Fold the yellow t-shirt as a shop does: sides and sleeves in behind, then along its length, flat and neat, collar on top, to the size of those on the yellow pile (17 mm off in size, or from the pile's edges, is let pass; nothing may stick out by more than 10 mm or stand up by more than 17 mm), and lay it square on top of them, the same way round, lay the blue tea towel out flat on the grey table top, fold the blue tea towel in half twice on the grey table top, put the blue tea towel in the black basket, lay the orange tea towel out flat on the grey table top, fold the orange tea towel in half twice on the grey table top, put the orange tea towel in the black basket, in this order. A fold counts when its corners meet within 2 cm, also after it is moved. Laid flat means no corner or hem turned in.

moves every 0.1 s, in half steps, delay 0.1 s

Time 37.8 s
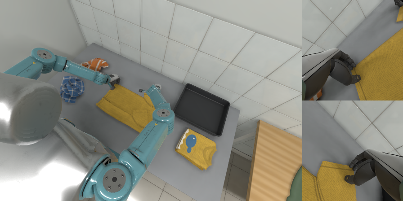C562 R521723384500600500544500590028t515525625i521568625m504569625e521639299 L445724400500600500456500410028t515475624i521432625m504432625e377631367

R500506500 L500508500
L500508500
Ri500501500 Lm500499500
R500508500
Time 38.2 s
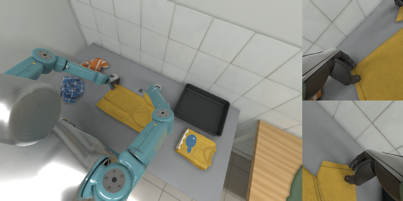C562 R522724384500600500544500590028t515525625i521568625m504568625e521639299 L445724400500600500456500410028t515475624i521432625m504432625e377632367

hold
Lt501499500
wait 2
R498508498t500506500i500496501m500495500 L498506498t500496500i500504500m500504500
R497506495i500496500 L497506495
R497508492i500495500m500495500 L497508493t500496500i500505500m500504500
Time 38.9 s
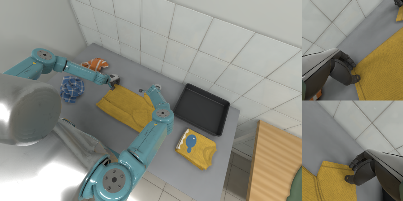C562 R521724384500600500544500590025t515527625i521567626m504566625e521639299 L445724400500600500456500410025t515474624i521433625m504434625e377632367

R497508492t500505500i500494500m500495500 L495508493t500496500i500505500m500504500
R497508492t500505500m500495500 L495506493i500505500m500504500
R497508492t500504500i500495500m500495500 L495508493t501497500i500505500m500504500
R496508489t500505500i500494500m500495500 L495508493t501497500i500505500m500504500
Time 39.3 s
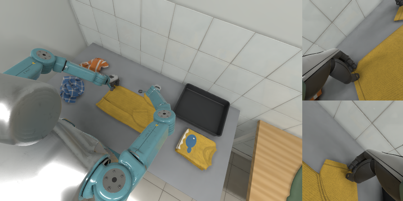C562 R521724382500600501544499590014t515532625i521561626m504561625e522639298 L445724399500600500456500410016t514469624i521438625m504438625e376632367

R496508489t500505500i500494500m500495500 L493508491498500500500i500505500m500504501
Rt500504500i500494500m500495500 Lt500498501i500505500m500504501
Rt500505500i500493500m500494500 L497508495t500498501i500505500m500504500
Rt500505500i500494499m500494500 Lt500497501i500506500m500505500
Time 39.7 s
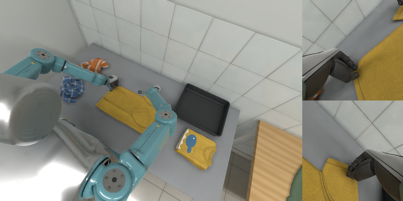C562 R520724381500600501544499590001t515538625i521554626m504554626e523639297 L444724398501600500456500410006t515465624i521445626m504444625e375632367

R499510496t500506500i500493499m500494500 Lt500496500i500506499m500505500
Rt500508499i500497499m500495499 Lt501495500i500507499m500505500
Rt501516494i499488495m501495497 Lt501494500m500505500
R500508498t503531486i498478490m501490494 Lt501498499i500502499m500506499
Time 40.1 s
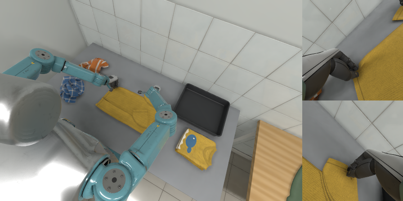C562 R520724381500600501544499590000t515540626i521553626m504549626e524639297 L444724398501600500456500410000t514463625i522448626m504448626e375632367

Rt506541477i497471485m501487492 Lt502483494i498512496m500506497
R502508498 Lt504469486i497521490m501510494
Rm501492495 Lt506458478i496528485m501513492
hold
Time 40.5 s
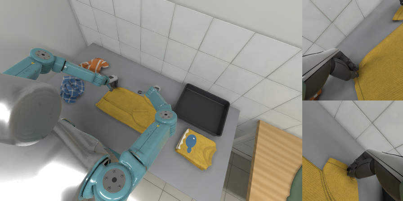C562 R520724381500600500544500590000t514542625i521551626m505543623e524639297 L444724398501600500456500410000t514463625i521450626m505450625e375632367

Lt506459478
Rt506539478
Lt506459478m501514492
R500506498 L496508499
R499502496 L494508499502500500500i496527485
R497496492500500498500 L494506499
R494488487504500499500 L494504497504500499500
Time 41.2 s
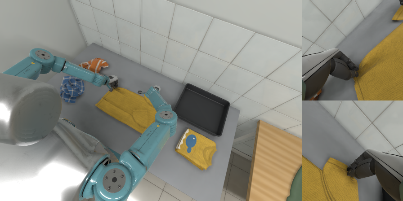C562 R520724381500600500544500590000t514542625i522551626m505543623e524638297 L444724397501600500456501410000t514462625i522450626m503451625e375632367

R490478482507502497500 L493500495507500497500
R489470480507502497500 L491498493507500497500
R487468478507500497500 L493496493508500497500
R487470476507500497500 L495494491508500497500
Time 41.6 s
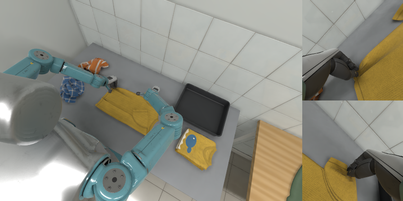C562 R518720378502600504545496589000t514542625i522551626m505543623e529636293 L443724397502600504455504411000t514462625i522450626m503451625e372633367

R488470474507500495500 L495494491508500497500
R486470474509500495500 L493492491508500497500
R486474474508500497500e521486481 L493492491509500495500
R486476472507500497500 L495492491507500495500
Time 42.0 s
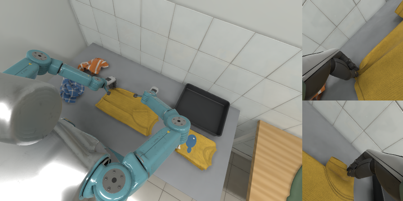C562 R515713372505599510544488589000t514542625i522551626m505543623e535634288 L442722395504599510456511411000t514462625i522450626m503451625e369634367

R486476472507500497500 L495494491507500497500
R484478471507500497500 L493494491508500497500
R484478469507500495500 L495494491509500495500
R482476469507500495500 L495492491509500495500
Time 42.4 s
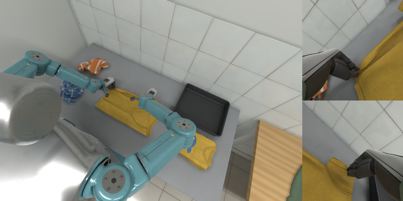C562 R513707366508598516544483588000t514542625i522551626m505543623e539632284 L441720393507598516456518412000t514462625i522450626m503451625e367635366

R484478469508500497500 L494492489507500495500
R484480469508500497500 L494494489507500497500
R482480469507500495500e510496489 L496494489508500497500
R482482469507500495500e507496491 L496492489509500495500
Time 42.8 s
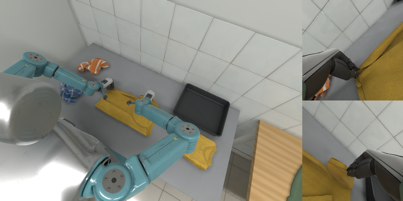C562 R509702360511597522544476587000t514542625i522551626m505543623e542633280 L440719391511597521457524413000t514462625i522450626m503451625e364636365

R486484472507500497500e508500489 L493494491507500495500
R487488476504500499500e505502491 L495496491505500497500e498500500
R490492484504500499500 L497498493504500499500
R495496491
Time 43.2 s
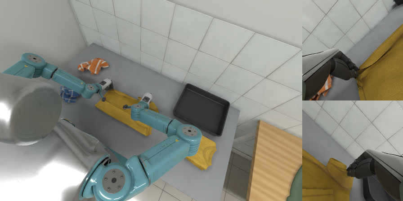C562 R506699354513596526543471585000t514542625i522551626m505543623e543632278 L439717389513595527458530414000t514462625i522450626m503451625e362637365

R499500496i496472485 L498500498
hold
hold
hold
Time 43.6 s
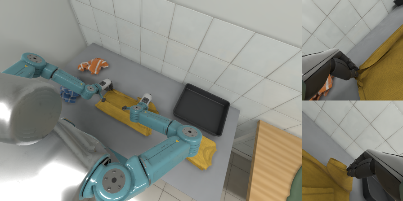C562 R505698353513595527543470585000t514543625i522551626m505543623e543633278 L439717389514595528458531415000t514462625i522450626m503451625e362637365

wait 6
R498500498
R497502493502500498500 L498500498502500500500
R492508485505500497500 L497500495504500499500
R487512476505500497500 L497502493507500497500
R484514471507500497500 L497502492507500497500
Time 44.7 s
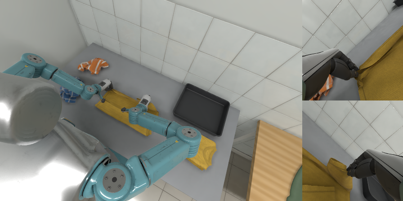C562 R504699350515594529542467585000t514543625i522551626m505543623e543634277 L438717388514594530458533416000t514462625i522450626m503451625e362638364

R483516467508500497500 L495502491509500495500
R483518465509500495500e493522493 L494502489509500495500
R481520465509500495500e492522497 L494504489509498495500
R481520467509500495500 L496504489509498495500
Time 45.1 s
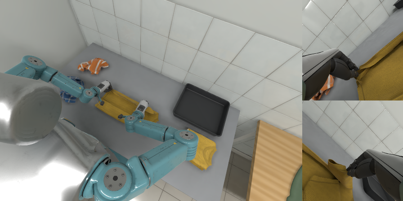C562 R500702344518592535541461582000t514543624i522551626m505543623e542639275 L438717386517592535459539418000t514462625i522450626m503451625e361640363

R483522467509500495500 L496504489509500495500
R482522469509500495500 L496502489509500495500
R482524469509498495500 L494504489509500495500
R482526469509500495500 L496506489511500496500
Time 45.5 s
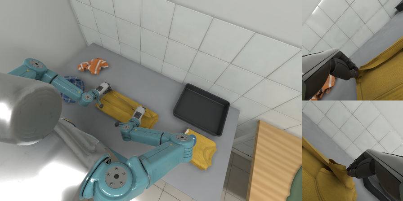C562 R497707337521589541539454580000t514544624i522551626m505543623e540645274 L437718384520589541461546420000t514462625i522450626m503451625e360643362

R484526471511500496500 L496506489511500496500
R484528471511500496500 L494506489509500495500
R484528471509500495500 L493506491509500495500
R486528472509500495500e481538477 L493508491509500495500e507512493
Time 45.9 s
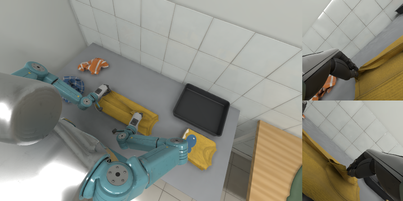C562 R493712331523585547537447576000t514544624i522551626m505543623e536652271 L436719382523585547463553424000t514462625i522450626m503451625e360647360

R486530474509500495500e481540467 L495510491509500495500
R489528476509500495500e480536469 L495508491508500497500
R490522482507500497500e483528477 L495506491507500497500
R494516489504500499500 L497504495505500497500
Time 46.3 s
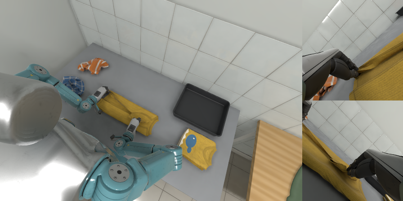C562 R491718326526581553535441573000t514544624i522551626m505543623e532660266 L434720381526581553464558427000t514462625i522450626m503451625e361649358

R495510493 L498504498
R499504496 L500502498502500500500
hold
hold
